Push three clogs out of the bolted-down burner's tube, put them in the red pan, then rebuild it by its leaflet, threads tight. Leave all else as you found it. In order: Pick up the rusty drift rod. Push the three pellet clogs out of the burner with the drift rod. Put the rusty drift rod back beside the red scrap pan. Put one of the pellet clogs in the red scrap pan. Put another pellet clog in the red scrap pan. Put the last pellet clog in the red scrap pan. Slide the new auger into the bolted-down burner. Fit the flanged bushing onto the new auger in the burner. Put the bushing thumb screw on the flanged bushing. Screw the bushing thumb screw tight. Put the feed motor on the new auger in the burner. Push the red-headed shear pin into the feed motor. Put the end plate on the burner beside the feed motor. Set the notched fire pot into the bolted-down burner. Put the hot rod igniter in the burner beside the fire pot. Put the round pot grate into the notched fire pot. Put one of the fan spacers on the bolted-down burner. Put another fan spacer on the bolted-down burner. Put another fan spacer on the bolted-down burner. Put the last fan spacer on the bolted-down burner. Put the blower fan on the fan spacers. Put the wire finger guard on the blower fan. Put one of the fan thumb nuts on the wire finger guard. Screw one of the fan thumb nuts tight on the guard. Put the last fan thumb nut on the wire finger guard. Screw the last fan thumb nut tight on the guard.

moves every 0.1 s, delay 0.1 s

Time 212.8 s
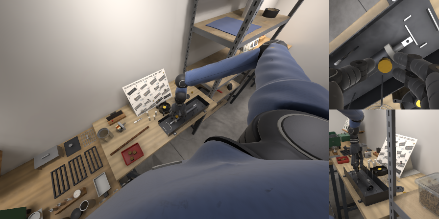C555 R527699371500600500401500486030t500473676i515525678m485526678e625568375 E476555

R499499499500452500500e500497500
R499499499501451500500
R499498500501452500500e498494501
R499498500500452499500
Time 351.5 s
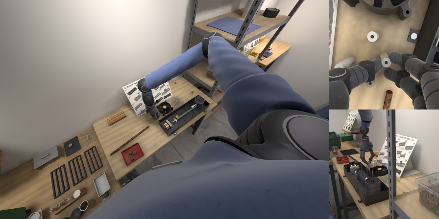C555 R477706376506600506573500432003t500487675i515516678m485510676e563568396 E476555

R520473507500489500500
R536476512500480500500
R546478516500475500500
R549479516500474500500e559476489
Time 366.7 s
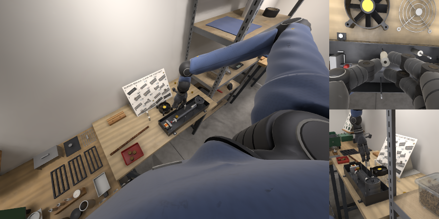C555 R529682386497599512580495560003t500486676i515515678m485509675e628550374 E476555

R500509499
R499520499
R499526499
R499526499e494512502
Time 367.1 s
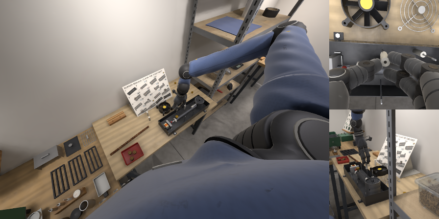C555 R529690387497599512580495560003t500486676i515515678m485509675e626554376 E476555

R500527499
R499526499501500500500
R500524499
R500520499
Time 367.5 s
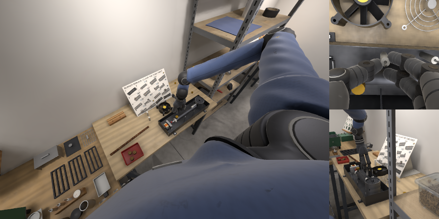C555 R529702387498599513580494560003t500486676i515515678m485509675e623559377 E476555

R500511499
R500503498t500505498i500492497
R499499499t500502499i500497499
Rt500499500i500501500m500501500
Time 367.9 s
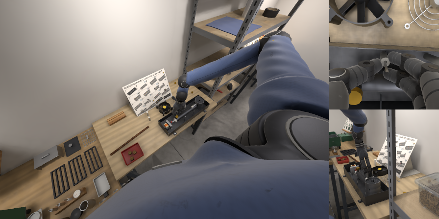C555 R529705387498599513580494560004t500486676i515515678m485509675e623561377 E476555

Rt500498500i500502500m500502500
Rt500497500i500503500m500504500
Rt500496500i500504500m500505501
Rt500493500i500505500m500507502
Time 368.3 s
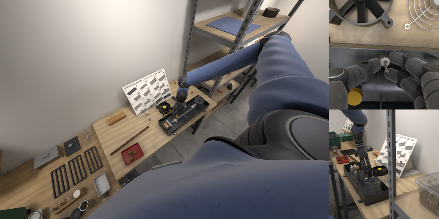C555 R529705387498599513580494560009t500483676i515518678m485512675e623561377 E476555

Rm500507502
Ri500502500m500506502
Rm500505501
hold
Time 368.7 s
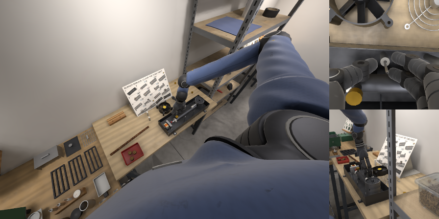C555 R529705387498599513580494560021t500477676i515522678m485519678e623561377 E476555

hold
R500488499
R499476499
R499468498
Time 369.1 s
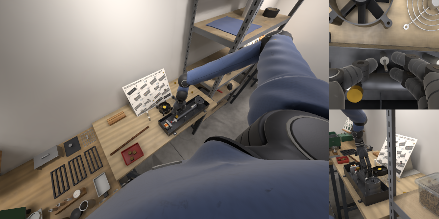C555 R529701387497599513580494560022t500477676i515522678m485521678e624559376 E476555

R497467498499499499500e505483499
R486470498496492497500e487482509
R472477497492486495500e467485520
R457486494492486495500e450492526
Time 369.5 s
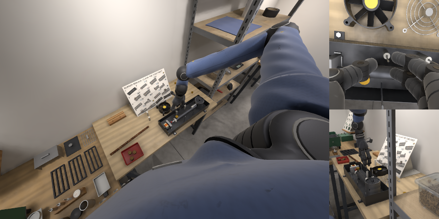C555 R523689386499600508573496568022t500477676i515522678m485521678e618552380 E476555

R448494491494489496500e442496528
R444498487495492497500e439500526
R444497487497495498500
R446498486498495498500
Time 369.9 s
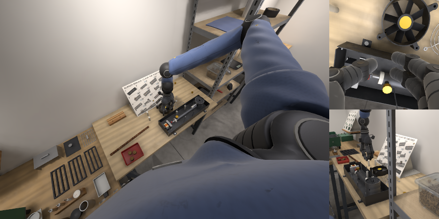C555 R501687382503600500564498577022t500477676i515522678m485521678e593551391 E476555

R446497487498495498500
R445498487497495498500
R445498487497496498500e439502509
R448501488498496499500
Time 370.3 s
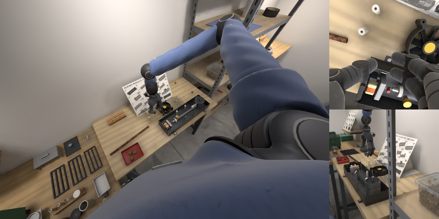C555 R478686377507600496558499581022t500477676i515522678m485521678e566552397 E476555

R455504490499496499500
R474511493499497499500
R490516497
R500512498500500501500
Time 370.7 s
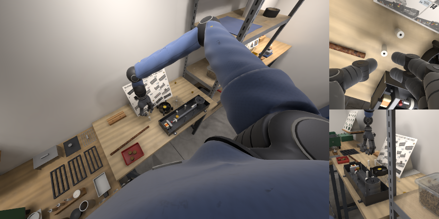C555 R466691374509600495554499584022t500477676i515522678m485521678e553556397 E476555

hold
hold
hold
hold
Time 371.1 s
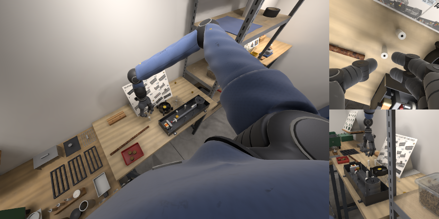C555 R466692374508600495555500584022t500477676i515522678m485521678e552557397 E476555

R499499499
R499504500
R499513500
R499520500
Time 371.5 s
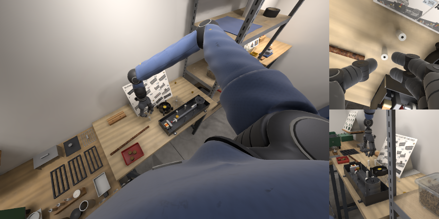C555 R466695374508600495555500584022t500477676i515522678m485521678e552558397 E476555

R499523500
R499522499
R500519499
R500512499
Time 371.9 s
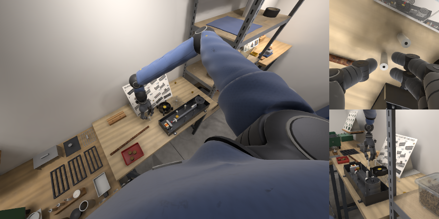C555 R466705375508600495555500584022t500477676i515522678m485521678e550565397 E476555

R500504498
R500500498
hold
Rt500503500i500495499m500497500
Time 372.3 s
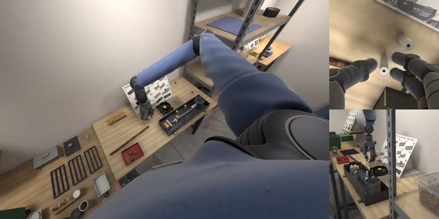C555 R466706375507600495555500584022t500477676i515522678m485521678e550566397 E476555

Rt500504500i500494499m500496500
hold
Rt500504500i500495500m500496500
Rt500504500i500496500m500496500
Rm500496500
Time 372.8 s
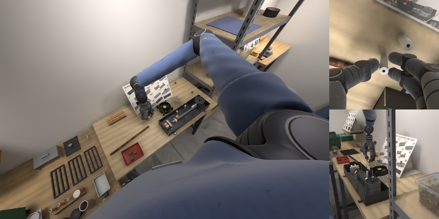C555 R466706375507600495555500584012t500481676i515515678m485517678e550566397 E476555

Rt500504500i500498500m500496500
Rt500502499i500499499m500498499
Rt500505498i500496499m500496498
Rt500507496i500494497m500494497
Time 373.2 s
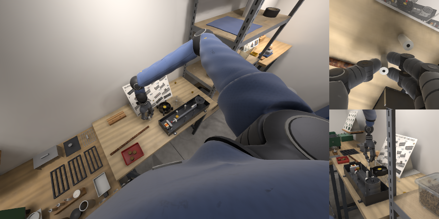C555 R466706375507600495555500584008t500484676i515513677m485515678e550566397 E476555

Rt500507497i500495498
Rt500507498i500496499m500493498
Rm500492497
Rt500505498
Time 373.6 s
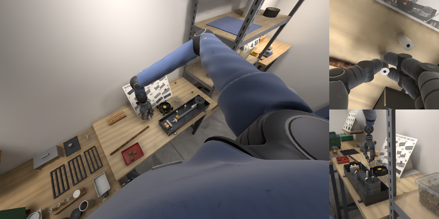C555 R466706375507600495555500584002t500486675i515507675m485516678e550566397 E476555

Rt500506498i500498500m500490497
R501498499
R509493501500502500500
R519487503500503500500e523489501
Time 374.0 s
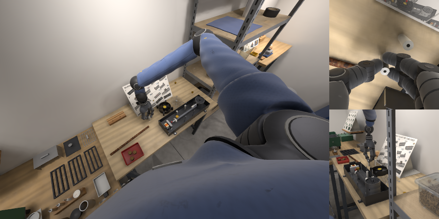C555 R466706375507600495555500584001t500487675i515506676m485515678e552565397 E476555

R531481505500505500500t500504498i500501500m500492497
R540476506500506500500t500504499m500493498
R545473506500507500500t500503499i500502501
R547472505500507500500
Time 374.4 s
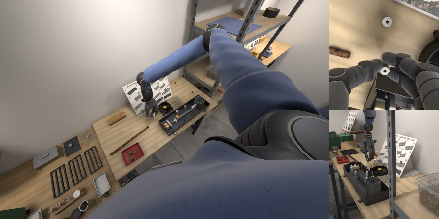C555 R481698377507600495561500579002t500486676i515506676m485515678e571558396 E476555

R547473503500507499500t500503499i500502501m500493497
R548475500499507499500
R549476496499507499500t500502499m500494498e553483486
R550477492500506499500i500501500m500495498e555483483
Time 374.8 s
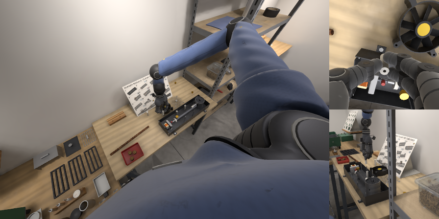C555 R501687379506600494569500572003t500486676i515508676m485515678e594551391 E476555

R549477488500506499500e554486480
R550479486499506499500m500494498
R550479486499505499500t500504499
R549480486500505499500i500499500m500493498
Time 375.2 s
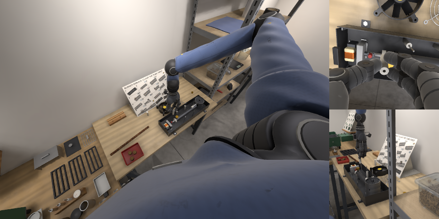C555 R523679374505600494575500566004t500485676i515508676m485515678e618547380 E476555

R546482487500505499500t500505498
R541488488500505499500
R525502493
R509513497t500503499e505505496
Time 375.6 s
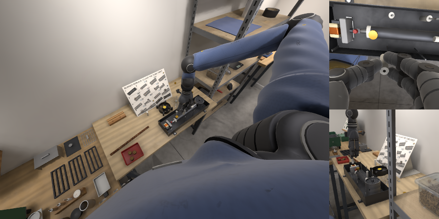C555 R541673369505600494580500560003t500486676i515508676m485515678e636547369 E476555

R500511499499500499500m500494497
R498503499i500501500
Rm500494498
Rt500503499
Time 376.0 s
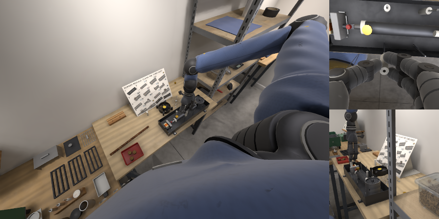C555 R543676369505600493580500560003t500485676i515507676m485515678e635546369 E476555

hold
Rm500493498
R498500499500500499500
R497503500501500498500
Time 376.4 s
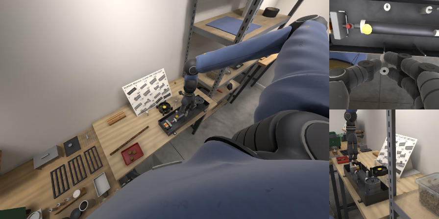C555 R543676369505600493580500560004t500485676i515508676m485515678e634546370 E476555

R497504500501500497500
hold
Rm500494498
Rt500503499
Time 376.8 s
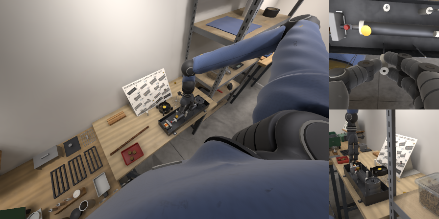C555 R542678369508599493580497560004t500485676i515508676m485515678e632547372 E476555

R500498498
hold
Rm500495498
R499500499
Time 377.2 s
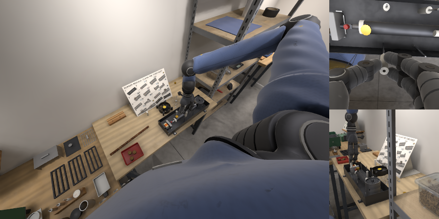C555 R542678369508599493580497560004t500485676i515508676m485515679e631547372 E476555

R499502499t500502499
R500503498
R500503498
R500502498
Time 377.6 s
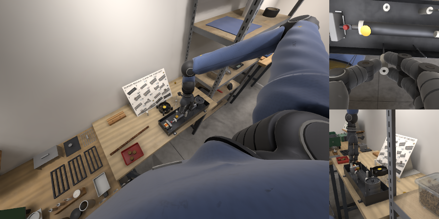C555 R542679369508599493580497560004t500485676i515508676m485515678e631547372 E476555

R499502498t500504499m500494498
hold
hold
hold
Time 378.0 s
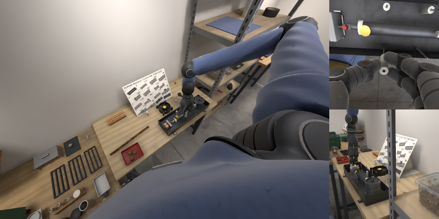C555 R542680369508599493580497560004t500485677i515508676m485514678e631548373 E476555

R499508499
R499517499t500503499m500495498
R500522498
R500523499e497510502
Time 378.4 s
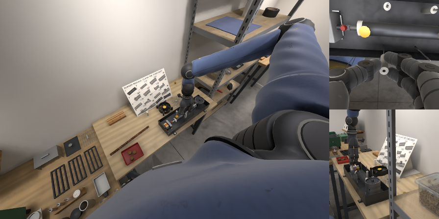C555 R542685369509599493580497560004t500485677i515508676m485514678e629551374 E476555

R500524499t500502499i500501501
R500523499500500501500
R499523498
R499523498
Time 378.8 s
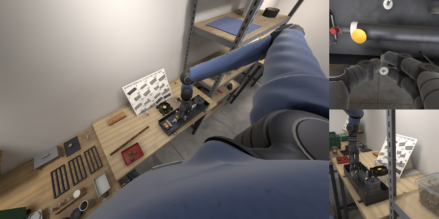C555 R542697369508599493580498560005t500484677i515509677m485514678e627557375 E476555

R499521499
R499517499
R499509499
Rm500496499
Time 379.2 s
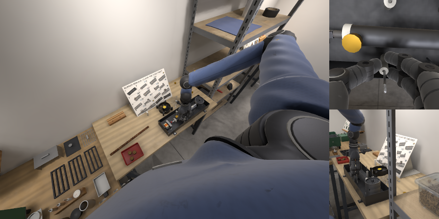C555 R542706369508599493580498560005t500485677i515509677m485514678e625561376 E476555

Rt500501500m500499500
Rt500499500i500501500m500501500
Rt500497500i500503500m500502500
Rt500496500i500504500m500503500
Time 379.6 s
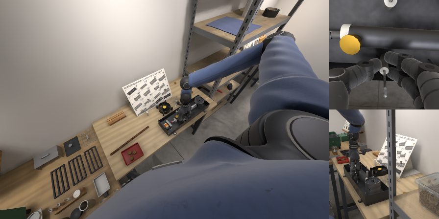C555 R542706369508599493580498560006t500484677i515510677m485516679e625561376 E476555

Rt500495500i500505500m500504500
Rt500495500i500509500m500506499
Ri500508501m500504500
Ri500507501m500502500
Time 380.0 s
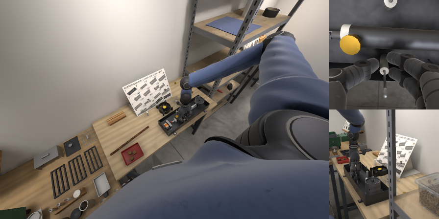C555 R542706369508599493580498560018t500478677i515516677m485520678e626561376 E476555

hold
hold
hold
R500487499e503493498
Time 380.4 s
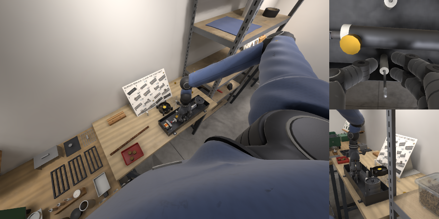C555 R542706369508599493580498560022t500477677i515521678m485522679e626561376 E476555

R500475499e506485497
R499467498
R498465499
R488469503500499499500
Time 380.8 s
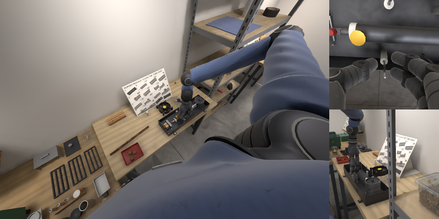C555 R542693369507600494580498560022t500477677i515521678m485522679e629554374 E476555

R476477508500498499500
R460488515499496499500
R449498519499495500500
R444502520500494500500e448501526
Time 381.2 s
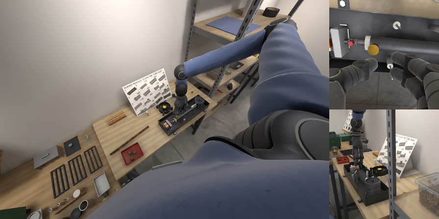C555 R527688376508599493577498564022t500477677i515521678m485522679e614552383 E476555

R445502519500494500500e448501523
R445502518501494501500
R445502517501494501500
R444501515500494501500e446503515
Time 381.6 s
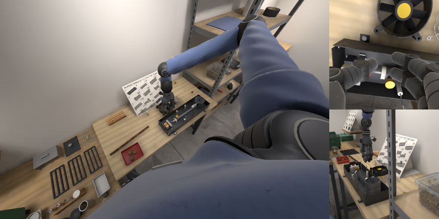C555 R504689384508599494571499571022t500477677i515521678m485522679e591552392 E476555

R443503512500493501500e444503513
R441503508501493501500e445505510
R441503504501492502500e448507507
R443503501501492502500e448506505
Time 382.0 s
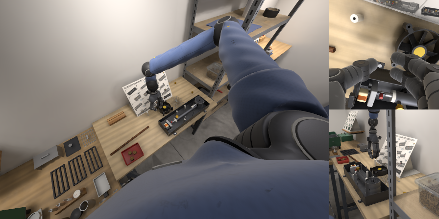C555 R479692388508599494563499578022t500477677i515521678m485522679e566555396 E476555

R448503500501493501500
R460502499500494501500
R472499500500496501500
R486500499501498501500
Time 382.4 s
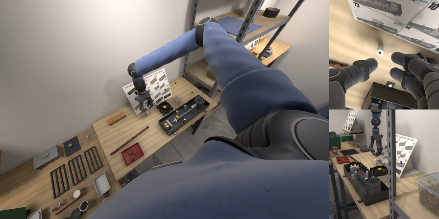C555 R462693389508600494556500583022t500477677i515521678m485522679e550556397 E476555

R495499499
hold
hold
R500508498
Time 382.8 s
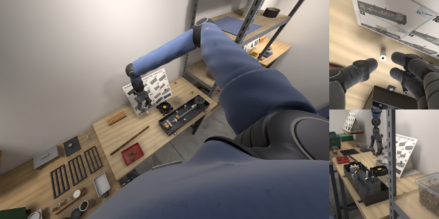C555 R460693389507600495555500584022t500477677i515521678m485522679e548556397 E476555

R500517497
R500523496
R500523497
R500520498
